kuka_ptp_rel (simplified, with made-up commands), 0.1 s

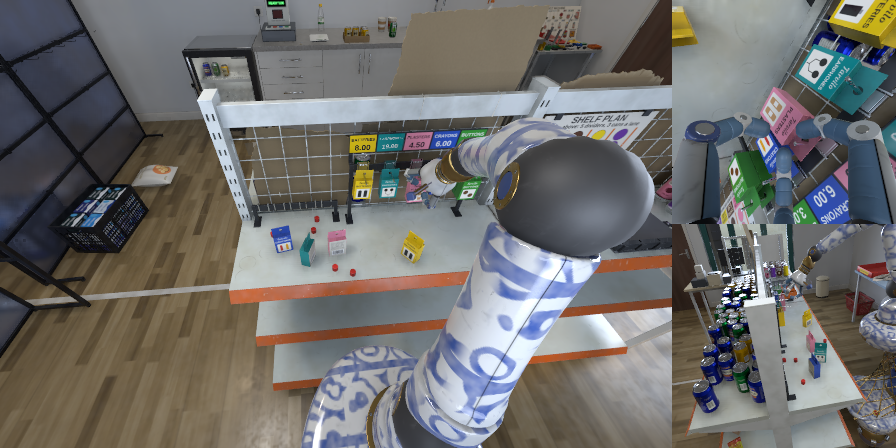R joints 34 15 12 109 28 24 -46, 589 -169 191, 62 -1 -79, 79 -1 62, 31, tips 0 -25 133, 20 11 133, -20 11 133. Torso joints 558. Base. Camera 19 142 682, 68 -8 -73, -11 -99 0

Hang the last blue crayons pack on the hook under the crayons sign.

PTP_REL {A1 -0.06, A2 -0.01, A3 -0.05, A4 0.01, A5 0.06, A6 -0.01, A7 -0.05}
GRIP(28.8)
SET_thumb({thumb_x 0.0, thumb_y 3.0, thumb_z 1.1})
SET_index({index_x 2.3, index_y 2.3, index_z 1.2})
SET_middle({middle_x -2.3, middle_y 2.3, middle_z 1.2})
